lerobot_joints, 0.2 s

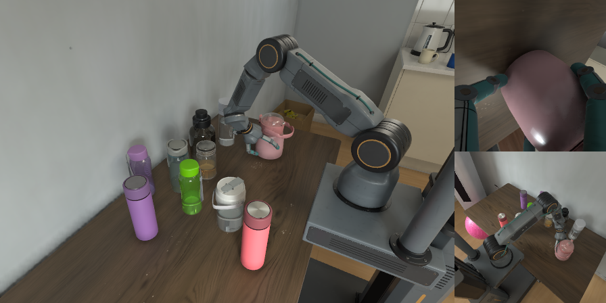R joints 16 59 96 -67 61 134, 467 -280 801, -36 -53 -77, -43 -63 64, 113, tips 0 -46 148, 66 35 148, -64 34 147. Torso joints 531. Camera 168 716 1477, 36 -74 -57, -89 -45 2
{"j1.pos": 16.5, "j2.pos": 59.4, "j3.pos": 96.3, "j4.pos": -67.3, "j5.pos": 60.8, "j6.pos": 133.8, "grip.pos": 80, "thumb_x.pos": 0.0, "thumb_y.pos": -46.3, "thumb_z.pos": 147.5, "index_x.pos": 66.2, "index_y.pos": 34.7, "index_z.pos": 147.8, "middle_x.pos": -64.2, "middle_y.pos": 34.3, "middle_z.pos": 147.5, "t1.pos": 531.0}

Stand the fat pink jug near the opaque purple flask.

{"j1.pos": 16.2, "j2.pos": 59.4, "j3.pos": 96.2, "j4.pos": -67.0, "j5.pos": 60.9, "j6.pos": 133.6, "grip.pos": 72, "thumb_x.pos": 0.0, "thumb_y.pos": -47.3, "thumb_z.pos": 147.5, "index_x.pos": 66.2, "index_y.pos": 34.7, "index_z.pos": 148.8, "middle_x.pos": -64.2, "middle_y.pos": 34.3, "middle_z.pos": 148.5, "t1.pos": 530.7}
